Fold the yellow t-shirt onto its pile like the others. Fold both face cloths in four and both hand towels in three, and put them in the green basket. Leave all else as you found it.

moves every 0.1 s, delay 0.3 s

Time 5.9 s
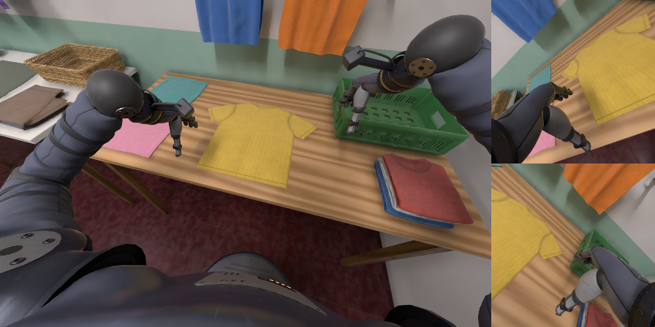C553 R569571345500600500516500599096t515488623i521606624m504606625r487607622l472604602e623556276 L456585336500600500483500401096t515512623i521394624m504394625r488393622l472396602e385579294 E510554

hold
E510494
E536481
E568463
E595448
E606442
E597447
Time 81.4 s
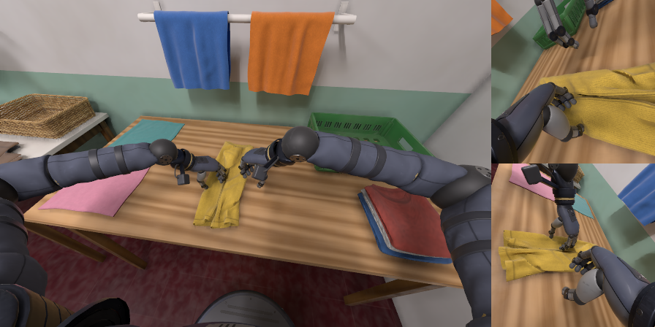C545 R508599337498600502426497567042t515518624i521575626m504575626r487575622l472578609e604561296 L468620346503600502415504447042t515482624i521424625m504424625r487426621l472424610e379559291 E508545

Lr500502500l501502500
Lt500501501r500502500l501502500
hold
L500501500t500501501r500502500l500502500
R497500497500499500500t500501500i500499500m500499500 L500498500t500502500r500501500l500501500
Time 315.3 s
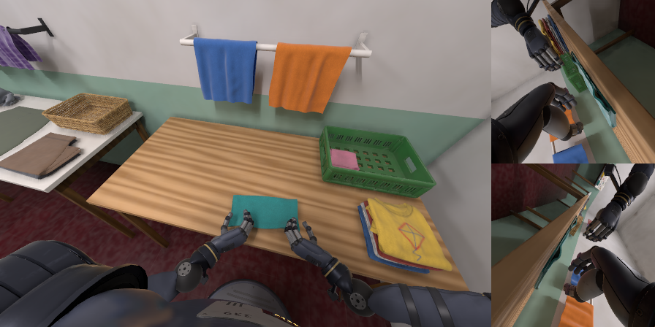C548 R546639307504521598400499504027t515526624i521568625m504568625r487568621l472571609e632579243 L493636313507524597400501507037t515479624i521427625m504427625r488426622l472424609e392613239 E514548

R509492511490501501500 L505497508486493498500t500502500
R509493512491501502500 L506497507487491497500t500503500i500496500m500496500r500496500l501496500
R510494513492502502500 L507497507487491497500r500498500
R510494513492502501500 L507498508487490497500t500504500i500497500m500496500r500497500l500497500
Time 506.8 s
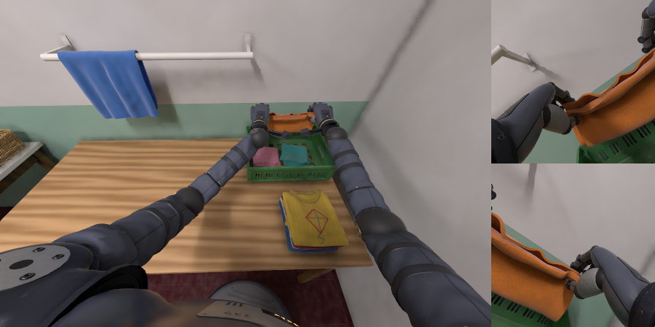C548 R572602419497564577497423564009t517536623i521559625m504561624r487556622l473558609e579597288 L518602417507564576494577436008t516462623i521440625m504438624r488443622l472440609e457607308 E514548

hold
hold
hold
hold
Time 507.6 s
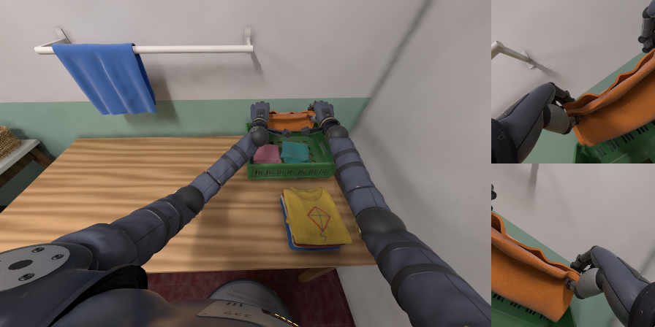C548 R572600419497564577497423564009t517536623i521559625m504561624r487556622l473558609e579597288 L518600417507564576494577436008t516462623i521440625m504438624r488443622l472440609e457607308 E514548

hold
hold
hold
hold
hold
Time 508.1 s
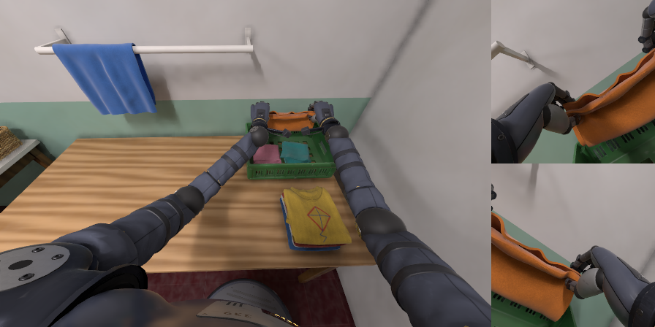C548 R572600419497564577497423564009t517536623i521559625m504561624r487556622l473558609e579597288 L518600417507564576494577436008t516462623i521440625m504438624r488443622l472440609e457607308 E514548

hold
hold
hold
R500503501499500500500 L500504500
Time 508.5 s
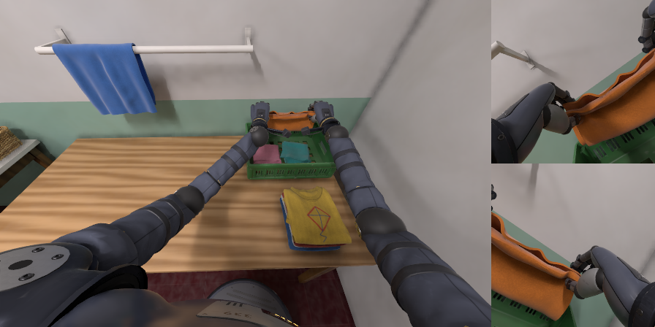C548 R572600419497564577497423564009t517536623i521559625m504561624r487556622l473558609e579597288 L518600417507564576494577436008t516462623i521440625m504438624r488443622l472440609e457607308 E514548

R501507502 L501508501499500500500
R502512502498501500500 L502512502498500500500
R503516503 L502514503498499500500
R502517503498501500500 L502516503498499500500
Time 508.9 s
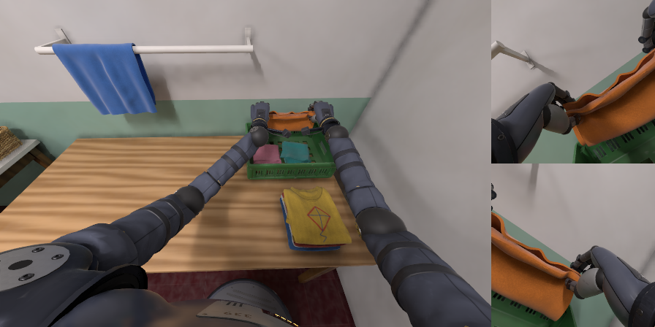C548 R572601419497565576497424565009t517536623i521559625m504561624r487556622l473558609e579596288 L518602417507564576494576436008t516462623i521440625m504438624r488443622l472440609e458607308 E514548

R503516502498501500500 L502517503
R501516501498501500500 L501517502498499501500
R501516501498502500500 L501517501
R500517501498501500500 L501516500498500500500
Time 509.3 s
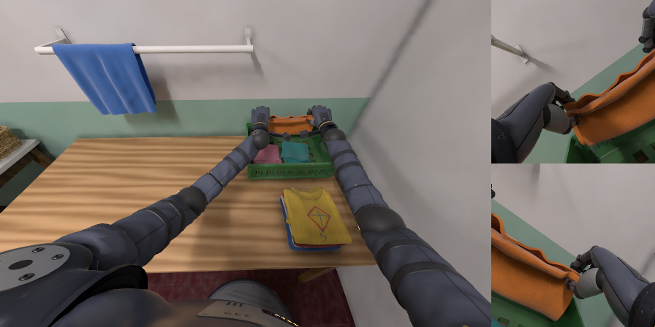C548 R573608421498567574498426567009t516536623i521559625m504561624r487556622l473558609e578595290 L519608418507567574495575434008t516462623i521440625m504438624r488443622l472440609e460607308 E514548

R500518500497500499500 L500517499497500500500
R501516500 L500517500
R500516500497500500500 L500516500498500500500
R500515497495500500500 L499515497495500500500
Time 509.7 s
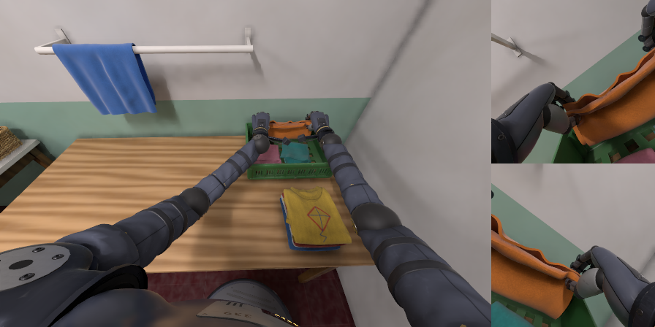C548 R573616421499569572499428569009t516536623i521559625m504561624r487556622l473558609e576594291 L520616418506569572494572431008t516462623i521440625m504438624r488443622l472440609e461607307 E514548

R500513494493500500500 L500513494493500501500
R500511490492500500500 L500511489492500501500
R501510486491500500500 L501509486491500501500
R501509485491500500500 L500509486491500501500
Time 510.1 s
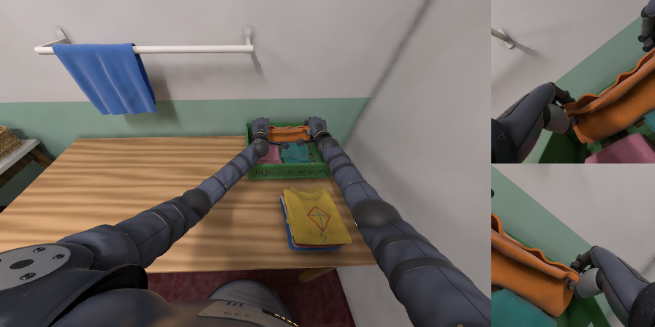C548 R573623420499573568499432573009t516536623i521559625m504561624r487556622l473558609e576594291 L520623418506573568494568427008t516462623i521440625m504438624r488443622l472440609e462608306 E514548

R501508486491500500500 L500508486491500501500
R500507487491500500500 L500508486491500501500
R500507487491500500500 L500507487491500501500
R501506487491500500500 L500506487491500501500
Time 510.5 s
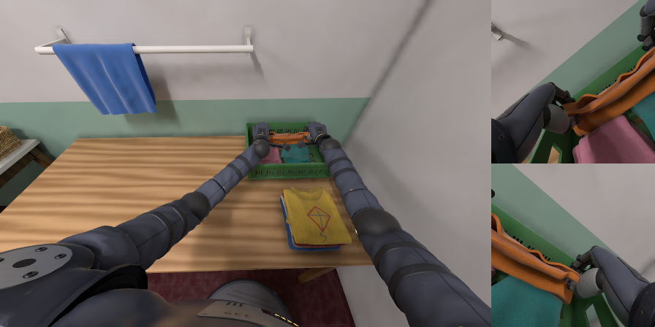C548 R574628414500582558499442582009t516536623i521559624m504561624r487556622l473558609e578599287 L520628412505581558494558419007t516462623i521440625m504438624r488443622l472440609e461610304 E514548

R500506487491500500500 L501505487491500501500
R500505487491500500500 L501505487491500501500
R500506487491500500500 L500505488492500501500
R500506488491500501500 L500506488492500501500
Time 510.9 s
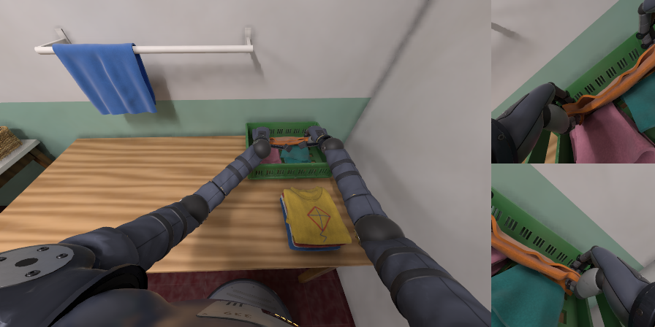C548 R574631408500589546499454589009t516536623i521559624m504561624r487556622l473558609e580601285 L520632405504589546493546412007t516462623i521440625m504438624r488443622l472440609e461611303 E514548

R500505488491500501500 L500506488491500501500e506502496
R501505489491500500500 L500505489491500501500e513503492
R501505489492500500500 L501504489491500501500e516504490
R500503492494500500500 L501503492493500501500e512502493
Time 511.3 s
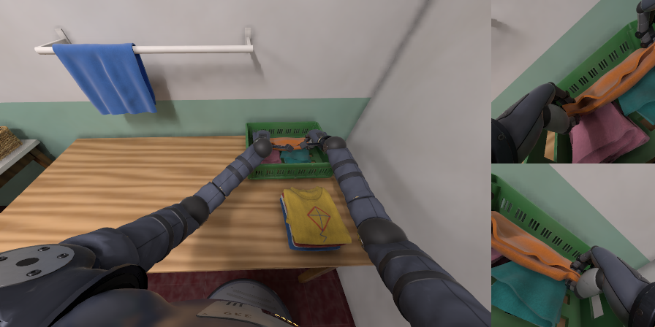C548 R574634402499594533499467594009t516536623i521559624m504561624r487556622l473558609e581602283 L521634399503594534493535406007t516462623i521440625m504438624r488443622l472440609e462612302 E514548

R500502494496500500500 L500503494496500501500e507501496
R500500498498500500500m501497500 L500502497498500500500
R500501499
hold
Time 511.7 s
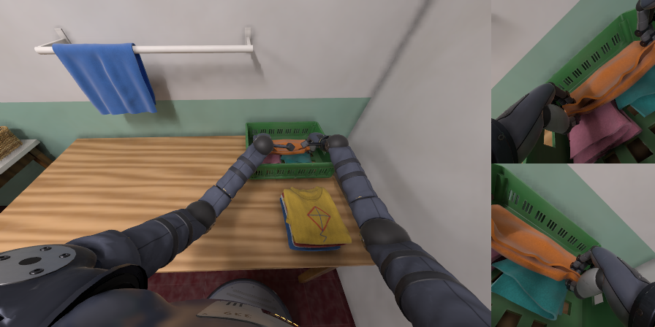C548 R574636397500597523499477597009t516536623i521559624m504561624r487556622l473558609e582601283 L521636395502597523492523403007t516462623i521440625m504438624r488443622l472440609e467613299 E514548

Rt500510497 L500499500
hold
Ri500495499
Rr500499500
Rm500497499 L499499500
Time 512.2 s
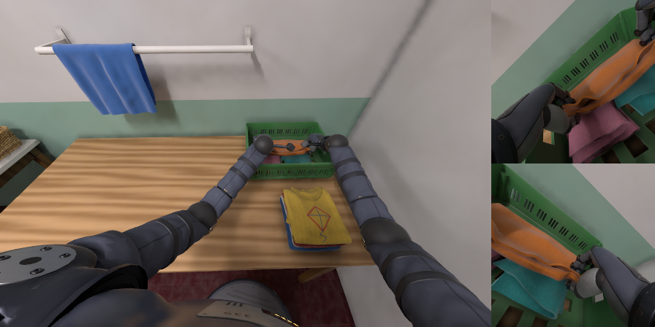C548 R574637397500597522499478597009t516536623i521559625m504560625r487556622l473558609e582601283 L521637394502597522492522403007t517462623i521440625m504438624r488443622l472440609e467613299 E514548

Rt500511497l500499500
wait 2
Ri500494498r500499500
R500499499499500500500l500499500
R500500499t500511496m500496498 L500501499499500500500
R500500499499500500500
R500501498498500500500m500496499 L500500498498500500500
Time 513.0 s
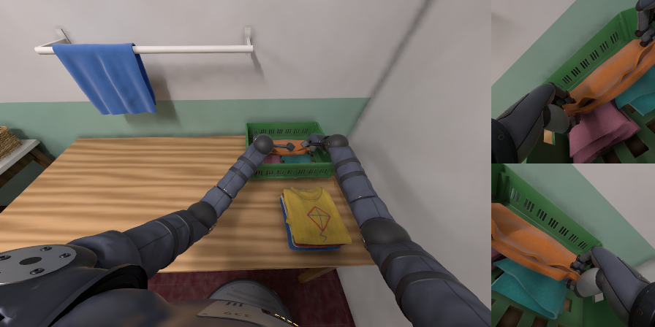C548 R574637397500598522499478598008t516536624i521559625m504560625r487555622l472557609e582601283 L521636394502597522492522403007t517462623i521440625m504438624r488443622l472440609e467613299 E514548

R500500497498499500500 L500501497497500501500e506500498
R500500497498499500500 L500501497e507500497
R501501497497500500500 L501501497498500500500e505500498
R500501498 L500501498498500500500e504499499
